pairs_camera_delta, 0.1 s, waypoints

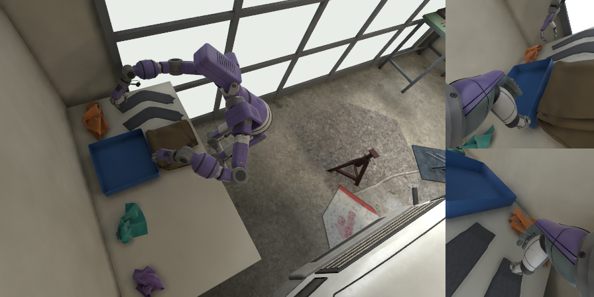R -653 -292 1616, -17 49 86, -66 59 -47, 40, tips 15 19 124, 21 75 125, 4 74 125, -12 75 121. L -333 60 1404, -31 41 86, 91 38 15, 51, tips 15 -14 124, 21 -80 126, 4 -80 126, -12 -81 122. Base. Camera 1469, 15 -46 -87

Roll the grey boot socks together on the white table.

R: position x=-14 y=-9 z=+30 rotation rx=-1.5 ry=-0.9 rz=+1.8 thumb thumb_x=+0 thumb_y=+0 thumb_z=+0 index index_x=+0 index_y=-2 index_z=+0 middle middle_x=+0 middle_y=+0 middle_z=+0 ring ring_x=+0 ring_y=+0 ring_z=+0 | L: position x=-1 y=+0 z=+0 rotation rx=+0.2 ry=-0.5 rz=-0.2 grip=-1 thumb thumb_x=+0 thumb_y=+0 thumb_z=+0 index index_x=+0 index_y=+1 index_z=+0 middle middle_x=+0 middle_y=+1 middle_z=+0 ring ring_x=+0 ring_y=+1 ring_z=+0 | base forward=-1 left=+0 turn_left=+0.0
